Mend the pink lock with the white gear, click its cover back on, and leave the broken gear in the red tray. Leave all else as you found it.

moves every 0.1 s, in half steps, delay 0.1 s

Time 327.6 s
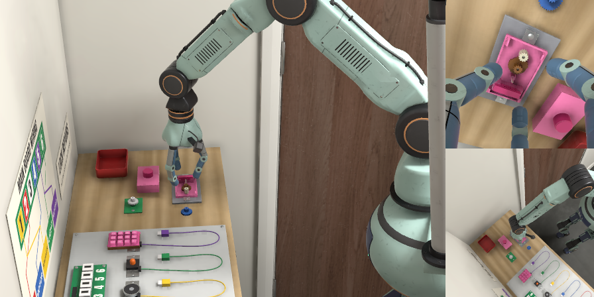C531 R470745630500600500400500504041t500476651i526515651m473516650e532626608

Rt500505497
hold
Rm501499500
R500502500t500501500i498499499
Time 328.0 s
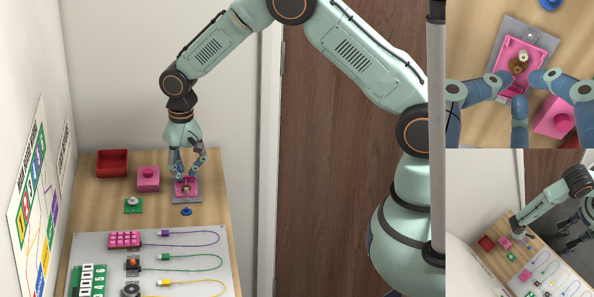C531 R470745630500600500400500504019t500483647i515509647m485509646e532626608

R500510500t500504498i494496497m504497498
R500520500t500501500i499499500m501500500
R500528500m501500500
R500532500
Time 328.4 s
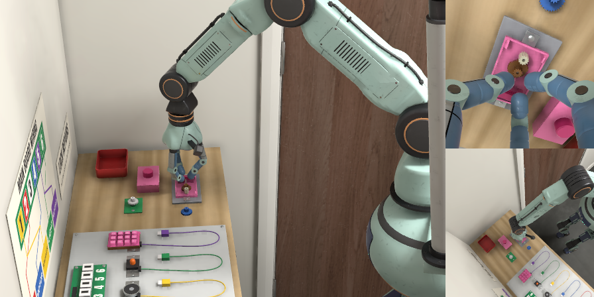C531 R470749630501600500400501504015t500484646i513507646m486508646e530628609

R500526500
R500520500
R500516500
R500512500
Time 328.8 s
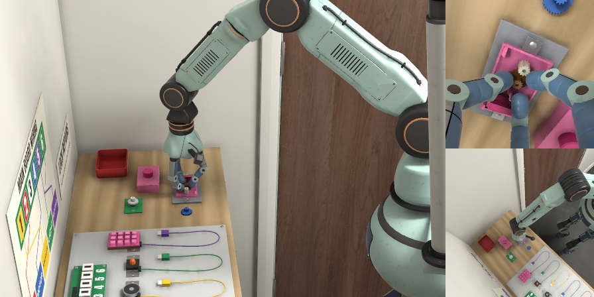C531 R470754630501600500400501504016t500484647i514508647m486508646e529631609

hold
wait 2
Rt500505500i495497500m504497500
hold
Rt500503500i497499500
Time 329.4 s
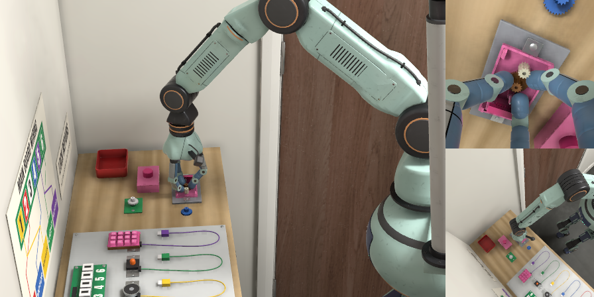C531 R470754630500600500400500504013t500485647i513507647m488508647e528631609

Ri498499499m500499500
R499506501t500504498i494496497m504497498
Rt500507497i490494495m507496496
R500504500i490494494m508495495
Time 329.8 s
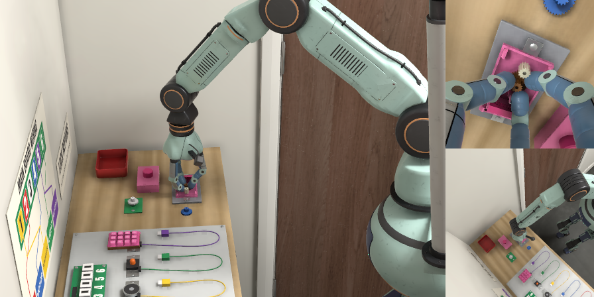C531 R470754630500600500400500504011t500486647i512507647m489507647e528631609

R500502500i492495495m506496496
R499496501t500507497i491494495m507495496
R499488501t500508496i490494494m508495495
R499480501t500509496i489494494m509494495
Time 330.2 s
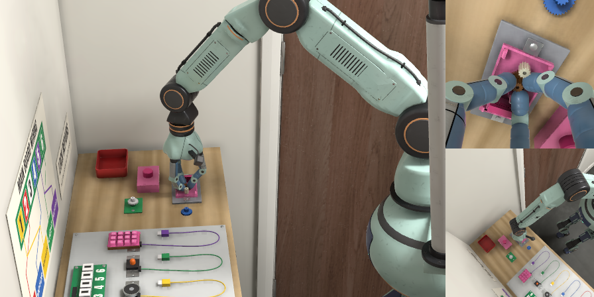C531 R470754630501600500400501504008t500487647i510506647m491506646e529631609

R500472500
R489466506503494503500
R472462517506484506500m508495495
R451466530507478510500
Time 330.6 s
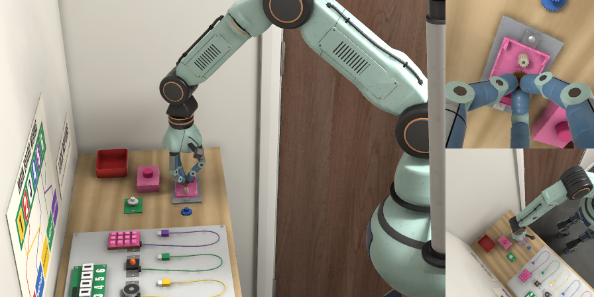C531 R469748631499600501400499502004t500489646i508505646m492505645e531628609

R433480540510474513500
R426494545511472511500
R423500548511472511500
R421500549511470514500
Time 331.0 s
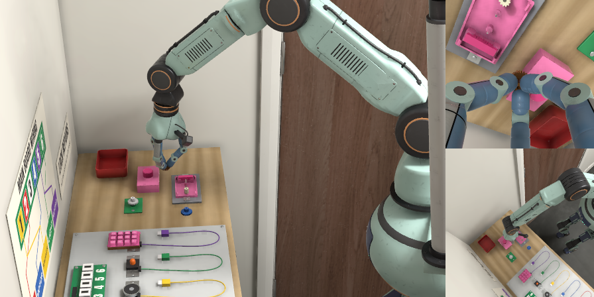C531 R453743640490599508402492480004t500489646i508505646m493505645e527634611

R421500549511470514500
R420502548513472513500
R421502546513472513500
R421504549511472514500
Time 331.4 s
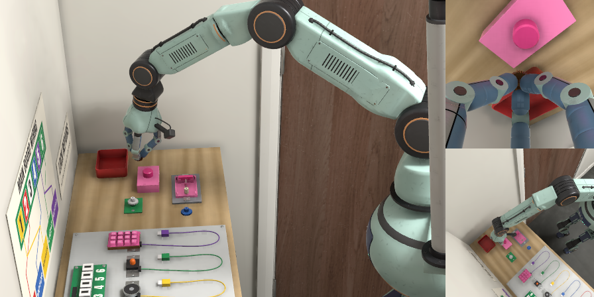C531 R436743651479597512410486458004t500489646i508505646m493505645e521646615

R424508549511474514500
R437514539510476513500
R455522526507480510500i492495495m507494495
R475520514506486508500
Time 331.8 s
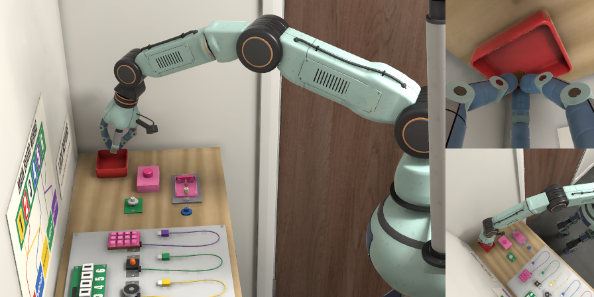C531 R421745660469594514421483441004t500489646i508505646m493505645e517662619

R490510507
hold
R500500500
Rt500506497i495497498m504497498
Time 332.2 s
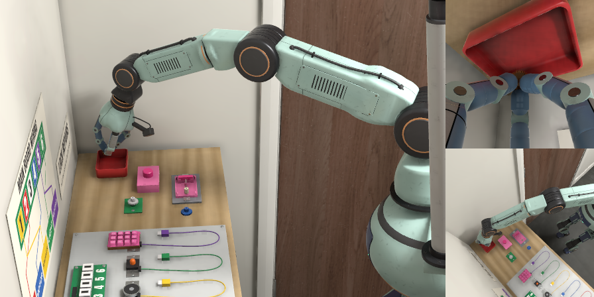C531 R419747661465593515424482437004t500489646i508504646m492505645e517663620

R497508497
R496520493
R497528492i495497497m504496497
R500528497
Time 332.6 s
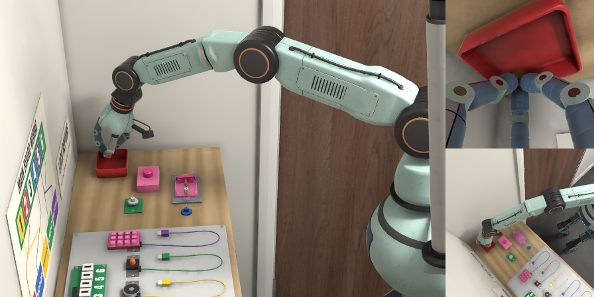C531 R418749661465593515424481438004t500489646i509505646m492505645e516664619

R500524500
R500516500
R500510500
R500506500
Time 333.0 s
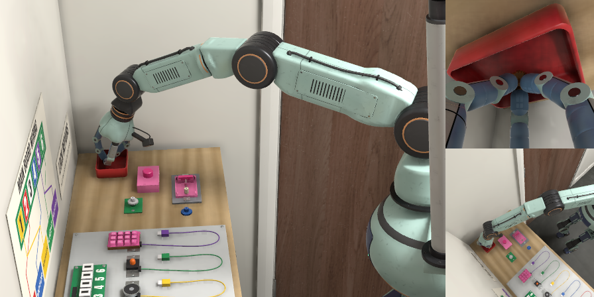C531 R418755660465593515424481438004t500489646i508505646m492505645e515667620

hold
hold
Rt500504498i496498498m504498498
Rt500501499i499499499m501499499
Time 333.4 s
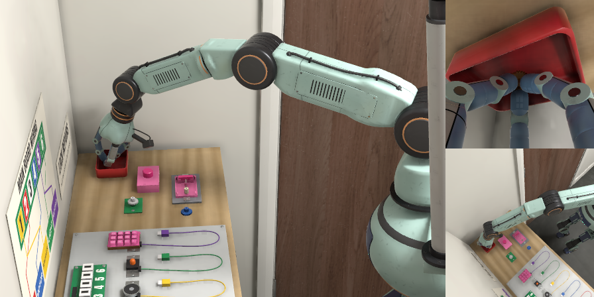C531 R418755660465593515424481438004t500489646i508505646m491505645e515668620

Rt500499500i501501500m499500500
Rt500497500i503502500m497501500
hold
Rt500498500m498501500
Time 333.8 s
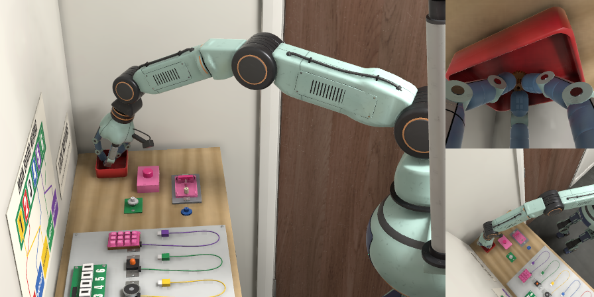C531 R418755660465593515424481438009t500486646i510506646m489506645e515668620

R500498500i503501500
R500490500t500499500m498501501
R500480500i502501500m498501501
R500468500i501501501
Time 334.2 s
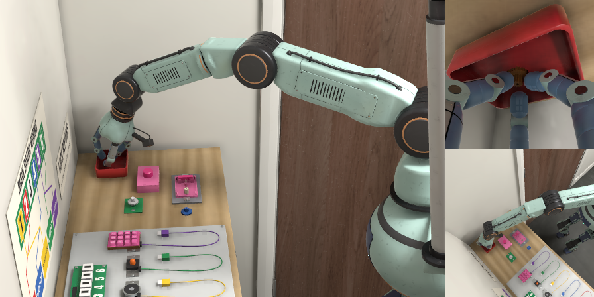C531 R418753660465593515424481438013t500485646i513507646m488507646e516666619

R501460496m499501501
R507470484496510496500
R515484467493520490500
R521494450491522489500
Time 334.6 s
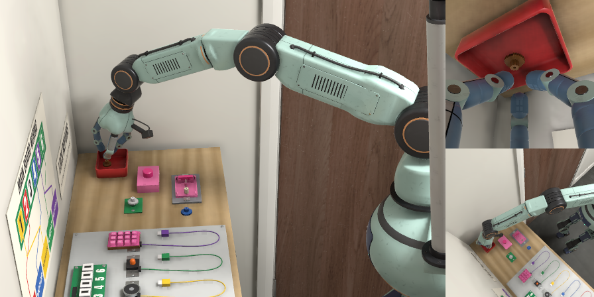C531 R419747658468594514421482442015t500485646i514508647m486508647e516662618

R526498439490524490500
R529498436490526490500
R529498436490528487500
R526500436489528486500
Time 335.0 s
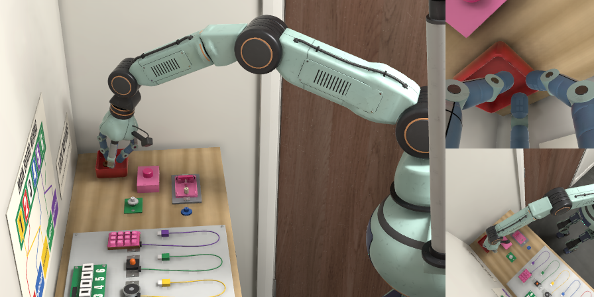C531 R425746645478597513410485459015t500485646i514508647m486508647e516655613

R526500436489528486500
R528500437489528489500
R528500437489528489500
R529500436489526489500
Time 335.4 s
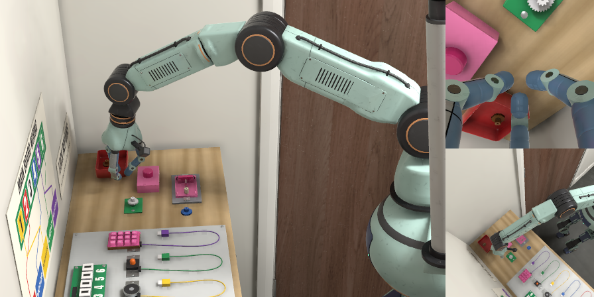C531 R432746629490599507402491484015t500485646i514508647m486508647e516650606

R529502436490526487500
R522506449491524489500
R517510463490522490500
R508508480493512493500
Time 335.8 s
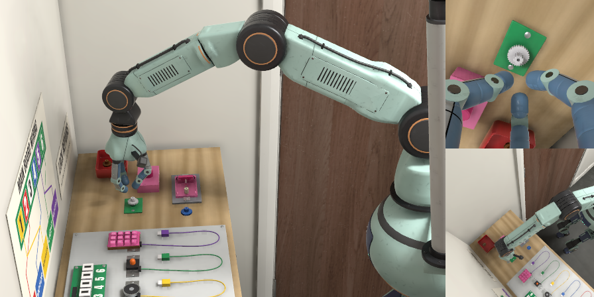C531 R438747618498600502400498501015t500485646i514508647m486508647e516648602

hold
R500500500
hold
R500502500
R501514499
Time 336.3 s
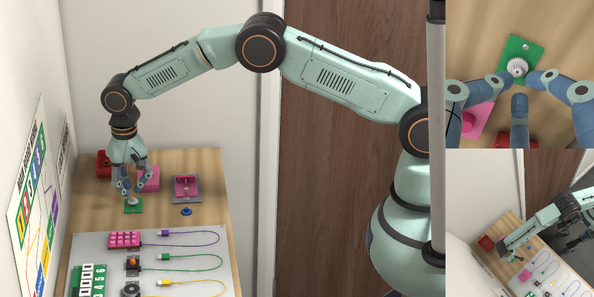C531 R438748616500600500400500504015t500485646i514508647m486508647e516649602

R503526497
R503526497
R501520499
R500516500
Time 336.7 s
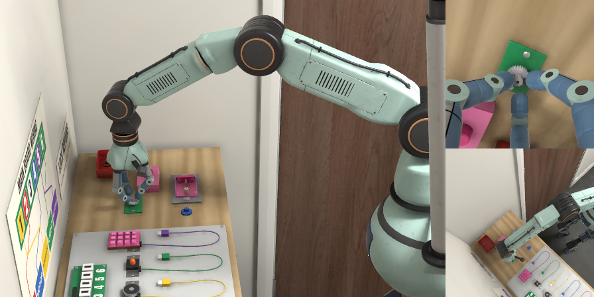C531 R439753616500600500400500503015t500485646i514508647m486508647e515651602

R500512500
R500506500
R500504500
Rt500499501
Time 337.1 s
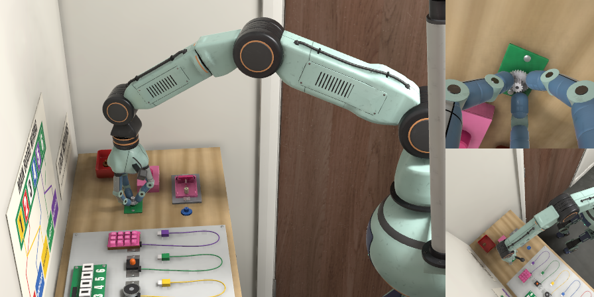C531 R439754616500600500400500503015t500485646i513508647m486508647e515652602

Ri501500500
Rt500503501i500500499m504498500
Rt500504501
Rt500499500m505497500
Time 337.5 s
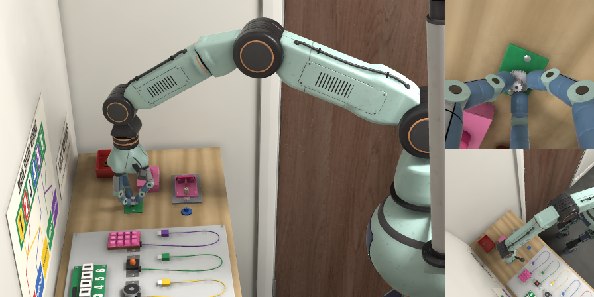C531 R439754616500600500400500503014t500485647i514508646m487507647e515652602

Rt500502498i497498499m503498498
Rt500505496i493496497m507496495
Rm506496495
hold
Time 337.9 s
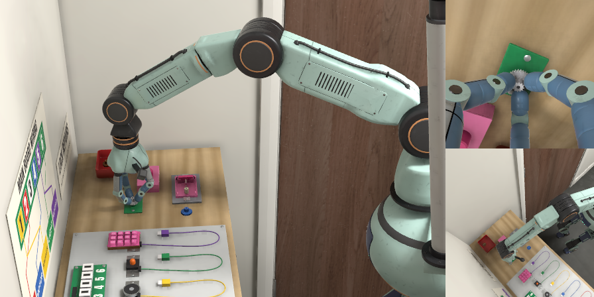C531 R439754616500600500400500503009t500487645i512507645m491505645e515652602

Rt500505498i494496497m506497497
Rt500506498i493496496m507496496
Rt500507498i491495496m508495496
hold
hold
R500502500
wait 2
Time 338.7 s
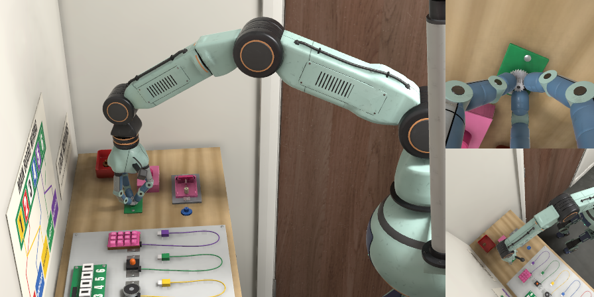C531 R439754616500600500400500503008t500488646i511507646m491506646e515652602

R500498500
R500494500
R500490500
R499486499
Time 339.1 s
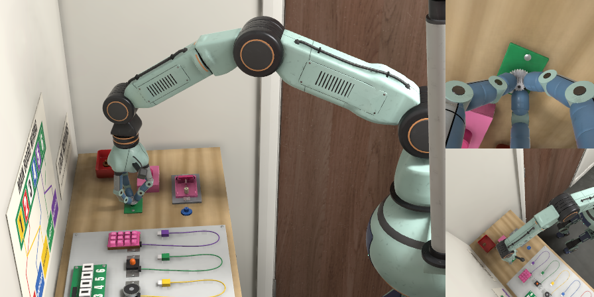C531 R439753616500600500400500503008t500488646i512506646m491506646e515651602

R499480499
R504476501
R527472512
R550472523
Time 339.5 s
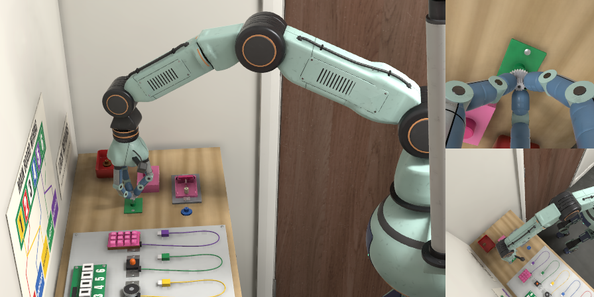C531 R440749616500600500400500503008t500488646i512507646m491506646e516649602

R570482532
R581492537
R585498539
R585502539
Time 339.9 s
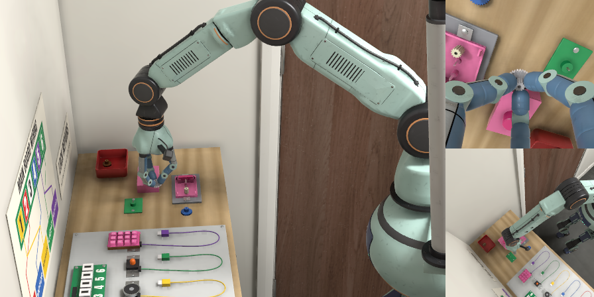C531 R458746625500600500400500503008t500488646i512506646m491506646e526633606

R572512532
R557520525
R531522514
R510518504
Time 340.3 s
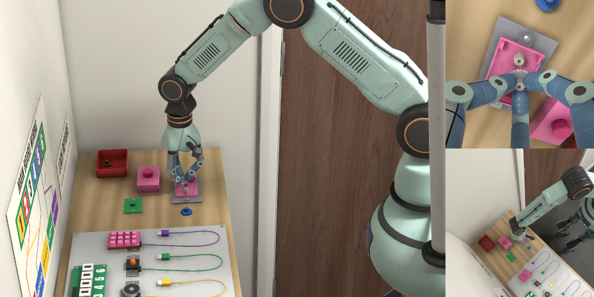C531 R470749630500600500400500504008t500488646i512506646m491506646e531628609

hold
hold
hold
hold
R500502503
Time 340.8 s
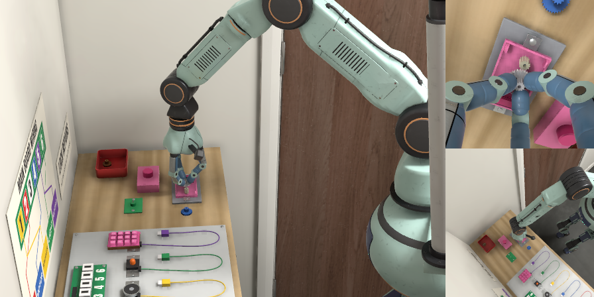C531 R470750630500600500400500504008t500488646i512506646m491506646e530629609

R500504503
R500504503
R500504500
R500504500
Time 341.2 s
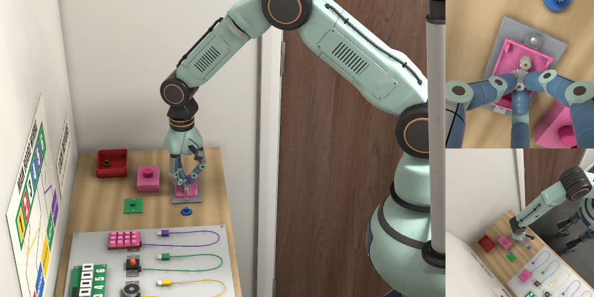C531 R470751631500600500400500504008t500488646i512506646m491506646e530629609

R500504500
R500506500
R500506500
hold
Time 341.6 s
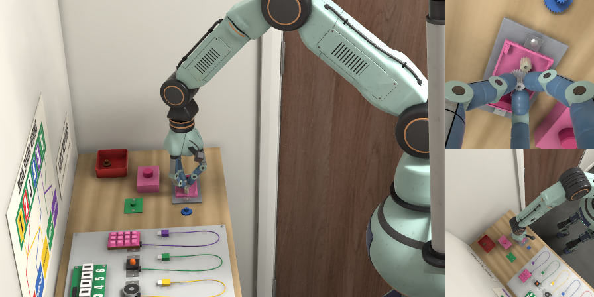C531 R470752630500600500400500504008t500488646i512506646m492506646e530630609

R499502501
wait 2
R500508500
R500512500
R500510500
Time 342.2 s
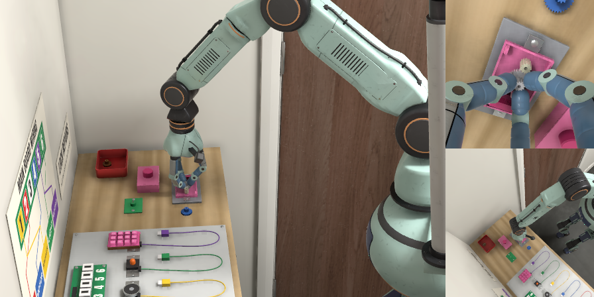C531 R470754631500600500400500504008t500488646i512506646m492506646e529631610

hold
hold
Rt500506497i491495495m507495495
Rt500504498i493497496m504497497
Rt500500499i498500498m499500499
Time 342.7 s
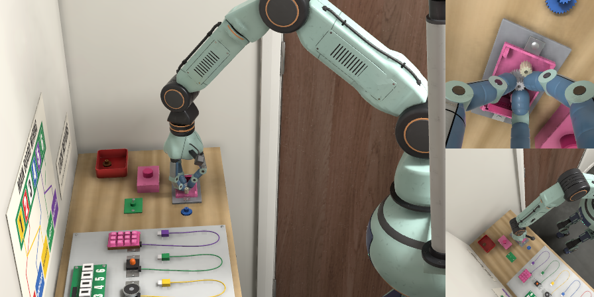C531 R470754631500600500400500504008t500488646i512506646m492506645e529631610

Rt500496500i502502500m495502501
Rt500496501i502502501m494502502
Rt500496501m494502502
R500498500t500499501m495501502
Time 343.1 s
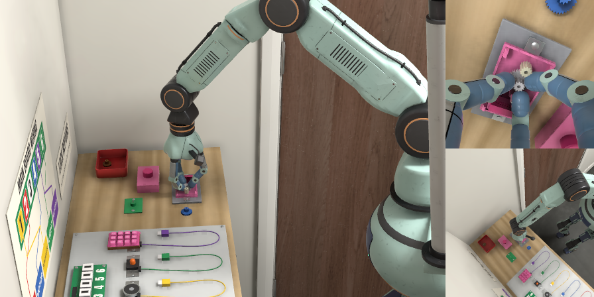C531 R470754631500600500400500504014t500485646i513508646m488508646e529631610

R500492500m496501501
R500486500
R500480500m499500500
R500474497m501499500
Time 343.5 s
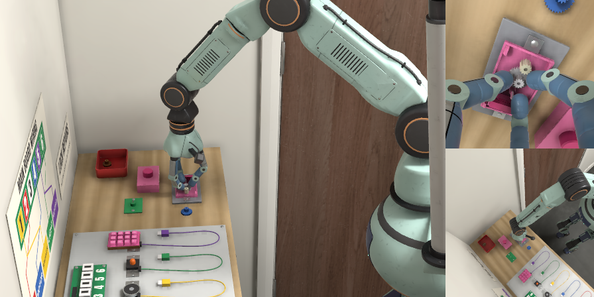C531 R470752631500600500400500504017t500484647i514508647m484509647e530629609

R501476473500490500500
R502484446500478500500
R503494425500472500500m501500500
R505502418500472500500
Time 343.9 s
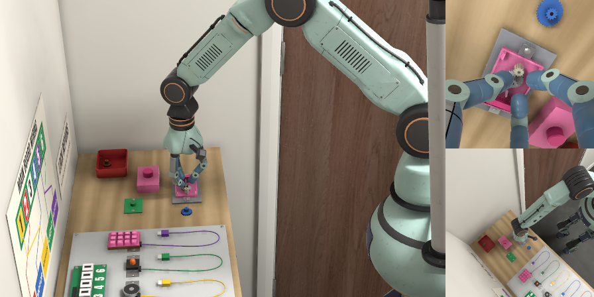C531 R470748625500600500400500496017t500484647i514508647m485508647e531626606

R505512432499474499500
R504516453499478499500
R501512479499488501500
R501504493
